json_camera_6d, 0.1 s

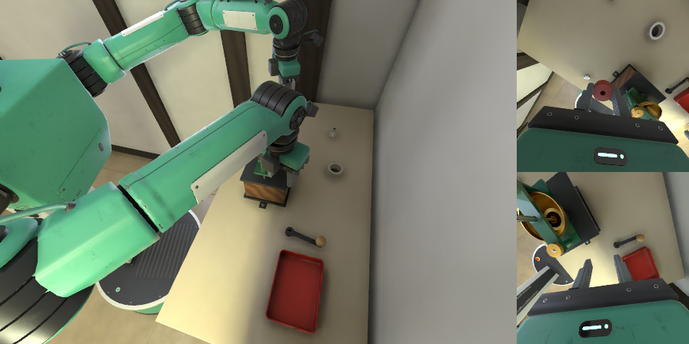R 54 10 554, 11 55 83, 81 43 -39, 42. L 79 -236 716, 5 60 80, 21 77 -60, 35. Base. Camera 1474, -6 -60 -80
{"right": {"position": [0.054, 0.010, 0.554], "rotation": [0.573, -0.717, 0.398, 0.812, 0.434, -0.389], "gripper": 0.042}, "left": {"position": [0.079, -0.236, 0.716], "rotation": [0.976, -0.201, 0.085, 0.212, 0.774, -0.596], "gripper": 0.035}, "base": [0.000, 0.000, 0.000]}

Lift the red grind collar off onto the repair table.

{"right": {"position": [0.045, -0.007, 0.552], "rotation": [0.891, -0.422, 0.167, 0.437, 0.701, -0.563], "gripper": 0.042}, "left": {"position": [0.094, -0.238, 0.775], "rotation": [0.976, -0.203, 0.081, 0.211, 0.775, -0.595], "gripper": 0.025}, "base": [0.000, 0.000, 0.000]}
